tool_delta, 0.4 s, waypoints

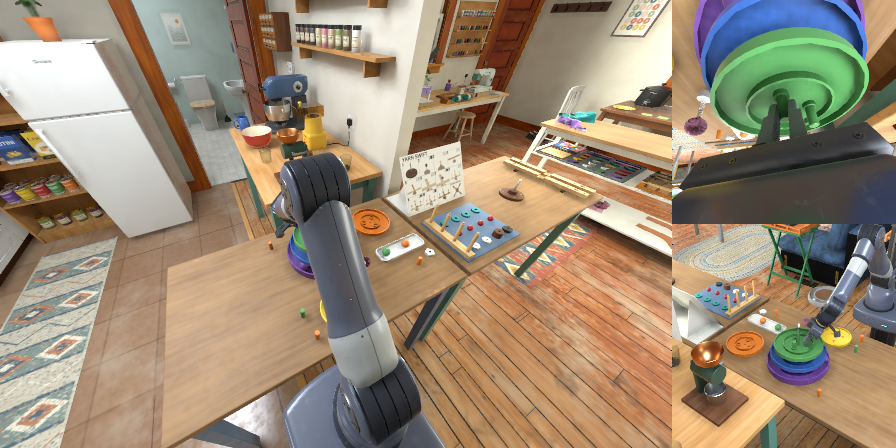R -78 605 618, 33 87 36, -74 1 67, 14. Base. Head -30 42. Camera 749, 0 67 74, 100 0 0

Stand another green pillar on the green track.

R500500501501500501512 B500500501 E503501
